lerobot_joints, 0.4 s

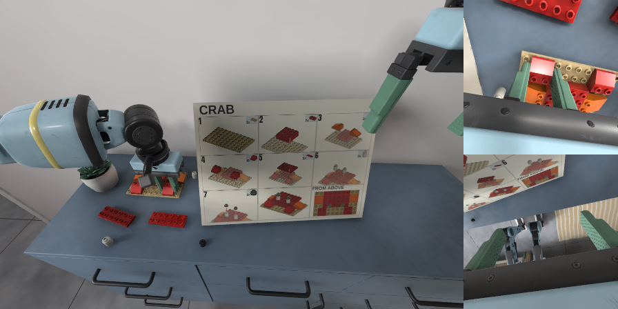R joints 155 48 -84 104 -63 111 -118, 458 -242 306, 0 0 -100, 0 -100 0, 110. L joints 132 41 -103 103 92 -80 -121, 536 201 29, 1 0 -100, 3 100 0, 30. Torso joints 252. Base. Camera 243 4 438, 73 4 -68, 5 -100 0
{"right_j1.pos": 155.5, "right_j2.pos": 47.8, "right_j3.pos": -83.9, "right_j4.pos": 103.8, "right_j5.pos": -62.9, "right_j6.pos": 111.1, "right_j7.pos": -117.8, "right_grip.pos": 100, "left_j1.pos": 131.9, "left_j2.pos": 41.4, "left_j3.pos": -102.7, "left_j4.pos": 102.5, "left_j5.pos": 91.6, "left_j6.pos": -80.0, "left_j7.pos": -121.4, "left_grip.pos": 28, "t1.pos": 252.5, "forward.pos": 0.0, "left.pos": 0.0, "turn_left.pos": 0.0}

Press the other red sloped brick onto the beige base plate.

{"right_j1.pos": 155.4, "right_j2.pos": 47.7, "right_j3.pos": -84.0, "right_j4.pos": 103.6, "right_j5.pos": -63.0, "right_j6.pos": 111.1, "right_j7.pos": -117.9, "right_grip.pos": 100, "left_j1.pos": 130.8, "left_j2.pos": 41.1, "left_j3.pos": -102.9, "left_j4.pos": 101.8, "left_j5.pos": 90.8, "left_j6.pos": -79.3, "left_j7.pos": -121.7, "left_grip.pos": 16, "t1.pos": 252.4, "forward.pos": -0.1, "left.pos": 0.1, "turn_left.pos": 0.0}
